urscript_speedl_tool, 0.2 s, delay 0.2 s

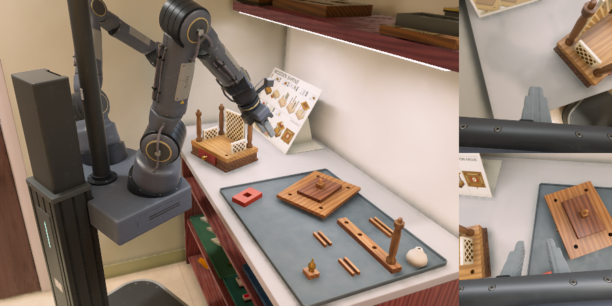R 129 492 1225, 48 82 31, 54 1 -84, 33. L -186 520 1666, 50 86 2, -4 4 -100, 0. Base. Camera 707, 0 42 91, 100 -1 0

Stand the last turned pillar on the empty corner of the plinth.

speedl(in_tool([0.035, 0.235, 0.052, -0.25, -0.01, 0.40]), a=5) # right
rq_move(179) # right
speedl(in_tool([0.001, 0.001, 0.001, 0.00, 0.00, 0.00]), a=5) # left
rq_move(255) # left
set_base([0.000, 0.000, 0.00])
